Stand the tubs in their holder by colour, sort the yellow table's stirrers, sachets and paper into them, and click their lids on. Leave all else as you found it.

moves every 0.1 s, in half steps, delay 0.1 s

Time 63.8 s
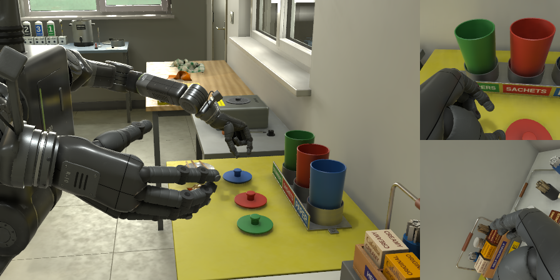C520 R492548382565508575569534437096t515488623i521606624m504606625r487607622l472604602e403602376 L524629585528586457416500446016t515475625i515431625m507457574r490460566l478461559e422578632

L408558519496510499500
L410558520496508499500
L419552516498506500500
L430544514498504500500
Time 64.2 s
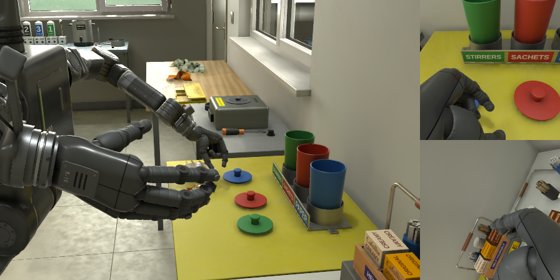C520 R492548382565508575569534436096t515488623i521606624m504606625r487607622l472604602e403602376 L505641589526585454413500451016t515475625i515431625m507457574r490460566l478461559e410568637

L451530510
L468520506500502502500
L487510503
hold
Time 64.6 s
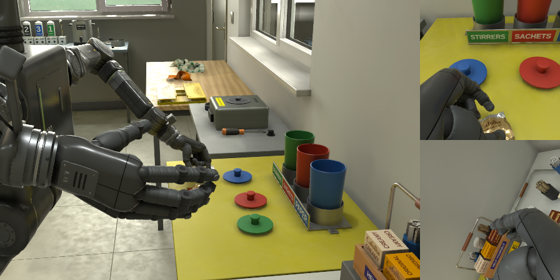C520 R492548382565508575569534436096t515488623i521606624m504606625r487607622l472604602e403602376 L493648591525584453412500453016t515475625i515431625m507457574r490460566l478461559e406563637

hold
hold
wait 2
L504500499
hold
